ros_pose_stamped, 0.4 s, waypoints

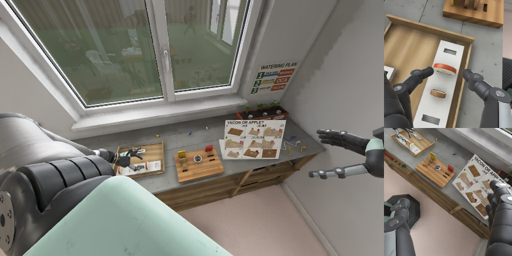R 514 -185 1295, 21 72 -66, 98 -10 19, 126, tips 0 -75 145, 23 74 147, 0 74 147, -23 74 147. L 305 546 876, 54 -41 -73, -60 -80 1, 47, tips 0 33 145, 23 -103 129, 0 -31 146, -23 -103 129. Base. Head 31 46. Camera 122 43 1636, 59 36 -72, 52 -85 0
right_pose: {position: {x: 0.5138, y: -0.1845, z: 1.2952}, orientation: {x: -0.650, y: -0.639, z: -0.358, w: 0.203}}
right_gripper: {position: 0.1261}
right_thumb: {thumb_x: 0.0000, thumb_y: -0.0753, thumb_z: 0.1451}
right_index: {index_x: 0.0230, index_y: 0.0736, index_z: 0.1467}
right_middle: {middle_x: 0.0000, middle_y: 0.0736, middle_z: 0.1467}
right_ring: {ring_x: -0.0230, ring_y: 0.0736, ring_z: 0.1467}
left_pose: {position: {x: 0.3050, y: 0.5455, z: 0.8757}, orientation: {x: 0.884, y: -0.291, z: 0.345, w: 0.120}}
left_gripper: {position: 0.0466}
left_thumb: {thumb_x: 0.0000, thumb_y: 0.0329, thumb_z: 0.1448}
left_index: {index_x: 0.0230, index_y: -0.1026, index_z: 0.1292}
left_middle: {middle_x: 0.0000, middle_y: -0.0314, middle_z: 0.1462}
left_ring: {ring_x: -0.0230, ring_y: -0.1028, ring_z: 0.1290}
base: {forward: 0.0000, left: 0.0000, turn_left: 0.000}
head: {pan: 0.548, tilt: 0.804}

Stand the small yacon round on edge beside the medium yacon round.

right_pose: {position: {x: 0.5140, y: -0.1847, z: 1.2951}, orientation: {x: -0.650, y: -0.639, z: -0.358, w: 0.203}}
left_pose: {position: {x: 0.2832, y: 0.5830, z: 0.8550}, orientation: {x: 0.850, y: -0.379, z: 0.331, w: 0.154}}
left_gripper: {position: 0.0465}
left_thumb: {thumb_x: 0.0000, thumb_y: 0.0323, thumb_z: 0.1447}
left_index: {index_x: 0.0230, index_y: -0.1027, index_z: 0.1294}
left_middle: {middle_x: 0.0000, middle_y: -0.0313, middle_z: 0.1460}
base: {forward: -0.0001, left: 0.0004, turn_left: 0.000}
